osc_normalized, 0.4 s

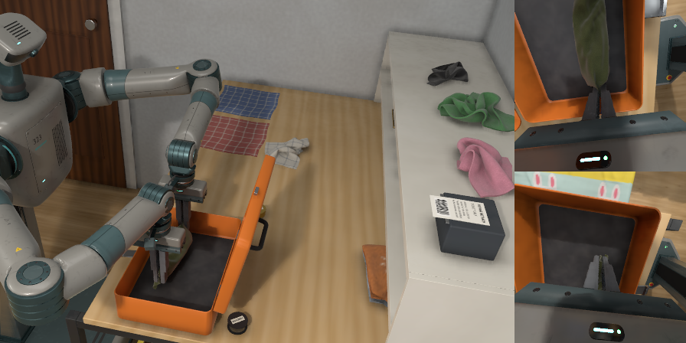R 516 -209 56, 0 0 -100, -100 1 0, 8. L 517 -4 58, 0 0 -100, -100 1 0, 5. Base. Camera 872 -1101 1068, -11 81 -57, 98 18 6

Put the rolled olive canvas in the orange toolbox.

[-0.061, -0.002, -0.063, 0.000, 0.000, 0.000, 0.90, -0.059, -0.003, -0.069, 0.000, 0.000, 0.000, 1.00, 0.000, 0.000, 0.000]
